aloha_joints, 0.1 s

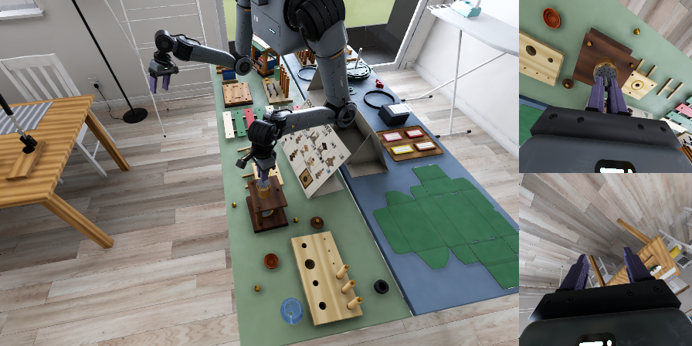R joints 4 2 1 118 6 -97 48, 507 -268 370, 42 -2 -91, 74 58 33, 64. L joints -25 9 6 130 35 -108 148, 272 347 276, 1 0 -100, 6 -100 0, 11. Torso joints 787. Base. Camera 495 844 974, -24 -58 -78, -90 43 -3
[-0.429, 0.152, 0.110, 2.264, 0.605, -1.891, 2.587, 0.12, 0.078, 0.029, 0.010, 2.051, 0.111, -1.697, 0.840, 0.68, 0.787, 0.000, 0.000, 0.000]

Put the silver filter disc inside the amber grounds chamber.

[-0.434, 0.142, 0.110, 2.253, 0.609, -1.871, 2.578, 0.00, 0.078, 0.029, 0.010, 2.051, 0.111, -1.697, 0.840, 0.68, 0.787, 0.000, 0.000, 0.000]
